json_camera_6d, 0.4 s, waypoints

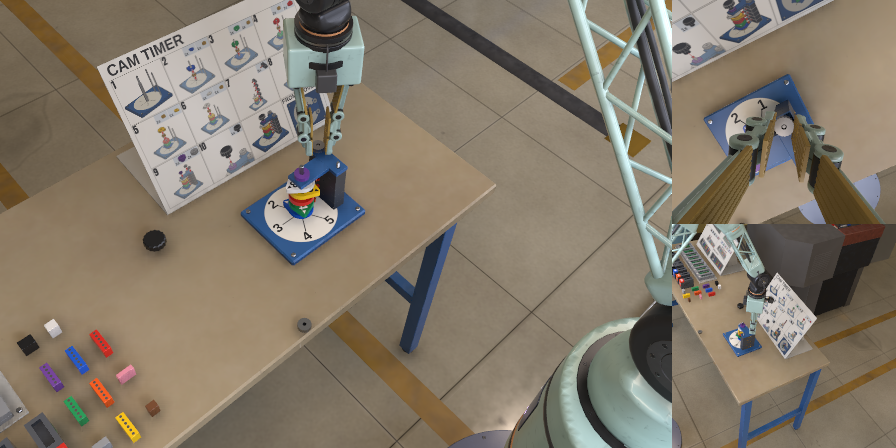R -32 -152 1245, -5 60 80, 99 -8 12, 22. Camera 1860, 5 -59 -80
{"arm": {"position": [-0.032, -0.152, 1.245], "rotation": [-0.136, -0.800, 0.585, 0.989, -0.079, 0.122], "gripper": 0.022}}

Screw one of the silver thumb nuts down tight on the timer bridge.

{"arm": {"position": [-0.032, -0.153, 1.244], "rotation": [0.305, -0.756, 0.579, 0.951, 0.275, -0.142], "gripper": 0.012}}
